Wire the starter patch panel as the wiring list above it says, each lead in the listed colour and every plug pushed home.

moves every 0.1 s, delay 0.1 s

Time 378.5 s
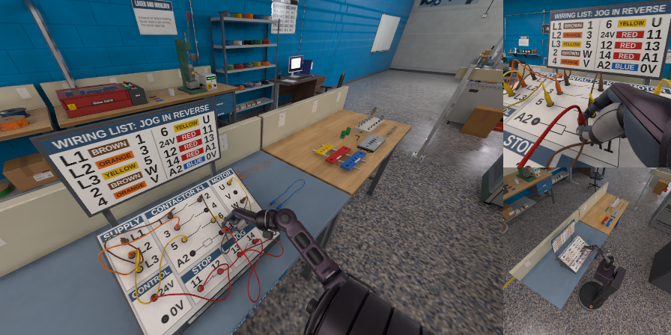C536 R479631344428565477438454563002t511529604i513549605m505538552r492536547l482535542e560623285 E457535

R497503501
R497505501
R497505501
R497505501
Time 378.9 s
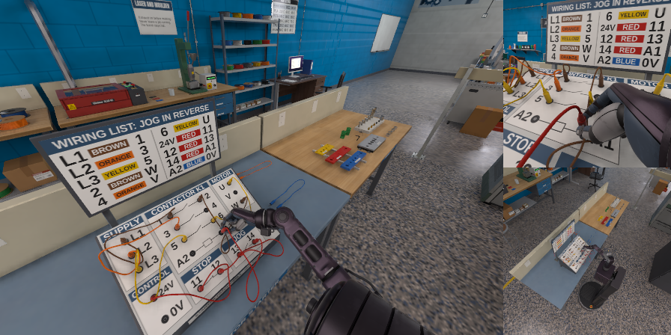C536 R478632345429566475437456564002t511529604i513549605m505538552r492536547l482535542e560623287 E457535

R498503501
hold
hold
hold
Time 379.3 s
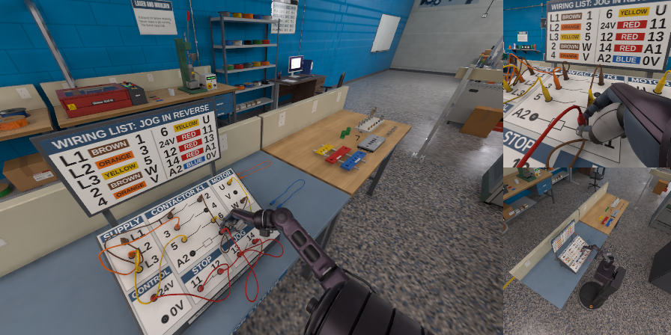C536 R478634345429566475437456564002t511529605i514549605m505538552r492536547l482535542e559623287 E457535

hold
hold
R499501499
hold
hold
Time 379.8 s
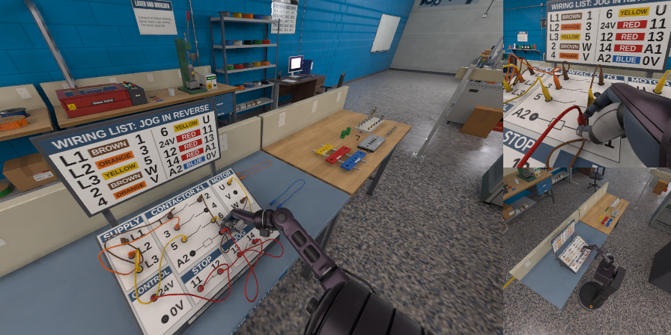C536 R478634345429566475437456564002t511529605i514549605m505538552r492536547l482535542e559623287 E457535

hold
hold
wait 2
R497501500
R496503501
